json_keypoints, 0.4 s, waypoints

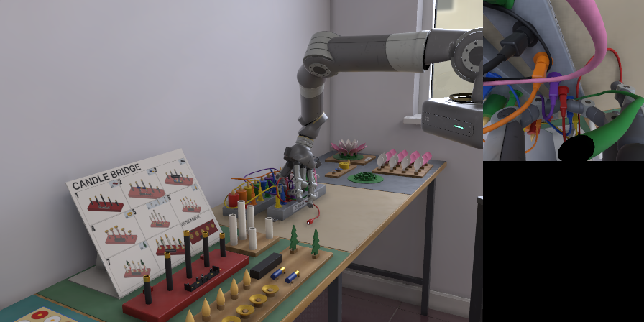R 381 -531 61, 40 21 -89, -37 93 5, 5, tips 0 -16 157, 30 94 176, 0 13 159, -30 105 172. Base. Camera 801 1037 570, -16 -96 -23, -98 18 -4
{"arm": {"points": [332.8, -555.8, 167.8, 385.5, -542.8, 60.0, 376.3, -519.3, 61.3], "thumb": [0.0, -15.9, 157.1], "index": [30.3, 94.2, 176.4], "middle": [0.0, 12.7, 159.0], "ring": [-30.3, 105.2, 172.1]}, "base": [0.0, 0.0, 0.000]}

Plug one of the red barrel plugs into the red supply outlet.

{"arm": {"points": [332.9, -555.1, 156.6, 384.5, -539.5, 49.0, 377.3, -520.9, 50.0], "thumb": [0.0, 3.9, 144.4], "index": [30.3, 95.0, 176.4], "middle": [0.0, -17.6, 137.2], "ring": [-30.3, 108.1, 170.1]}, "base": [0.1, 0.0, 0.000]}
